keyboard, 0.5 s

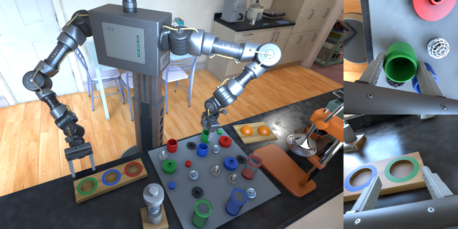R -353 780 506, 42 35 -84, -90 0 -45, 73. L 229 761 741, -1 100 0, 27 1 -96, 56. Base. Camera 835, 3 65 76, 100 -5 0

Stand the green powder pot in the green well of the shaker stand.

L> a46 r73 s51 q7 x6
